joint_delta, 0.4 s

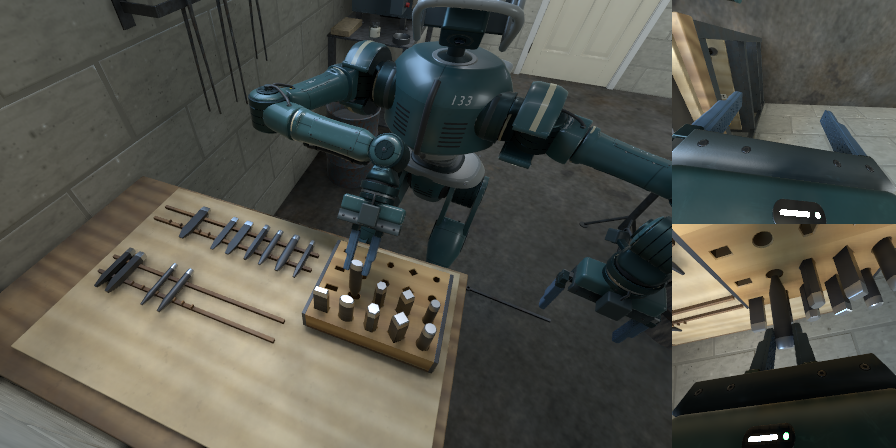R joints 95 14 -87 102 -128 84 -101, 528 42 163, 69 13 -71, -18 98 0, 24. L joints 75 83 -62 109 92 -103 27, 379 420 114, 0 0 -100, 0 100 0, 110. Torso joints 287. Base. Camera 852 190 664, -58 -35 -74, -53 85 1

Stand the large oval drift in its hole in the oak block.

R473500473506464482523476 B500500500
